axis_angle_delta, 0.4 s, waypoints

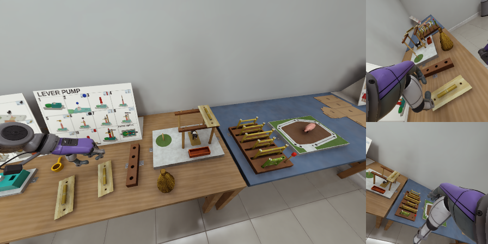R 274 -400 471, 0 0 -100, 100 0 0, 96, tips 15 -12 123, 21 106 124, 4 106 125, -13 107 122. L 391 357 97, 1 -1 -100, -45 89 -1, 11, tips 18 -28 106, 18 -66 108, 6 -43 74, -10 -40 66. Base. Head 0 45. Camera 155 0 549, 71 0 -70, 0 -100 0

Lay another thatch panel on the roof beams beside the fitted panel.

right position: 0.0 0.0 0.0
left position: -9.4 10.5 -4.2; rotation: 0.13 0.19 0.97 3.4; thumb: 0.0 0.0 0.0; index: 0.0 -0.1 0.0; middle: 0.0 0.0 -0.1; ring: 0.0 0.0 -0.1
base: 0.0 0.0 0.0
